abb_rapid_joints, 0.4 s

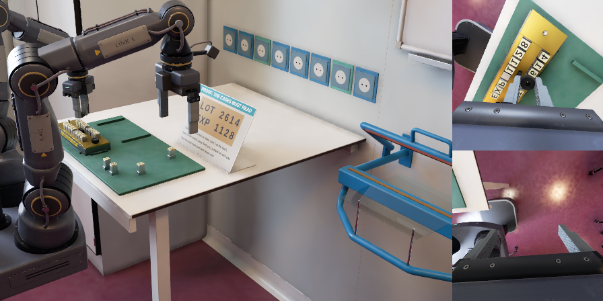R joints 27 -7 10 71 -19 109 -24, 294 -421 338, 0 0 -100, 0 -100 0, 110. L joints -39 11 -57 105 -11 63 104, 383 336 100, 0 0 -100, 89 45 0, 25. Torso joints 510. Base. Camera -364 -1476 818, 55 73 -41, 80 -60 1
T_ROB_R: MoveAbsJ [26.8,-6.9,9.7,71.3,-18.9,108.5,-24.3], vmax, fine, tool0;
T_ROB_R: g_MoveTo 110.0;
T_ROB_L: MoveAbsJ [-38.5,11.1,-56.6,105.5,-10.9,62.7,104.4], vmax, fine, tool0;
T_ROB_L: g_MoveTo 24.8;
Set_torso [510.2];
Set_base [0.0,0.0,0.0];

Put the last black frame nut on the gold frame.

T_ROB_L: MoveAbsJ [-35.0,14.2,-67.7,101.0,-4.8,63.0,127.3], vmax, fine, tool0;
T_ROB_L: g_MoveTo 15.3;
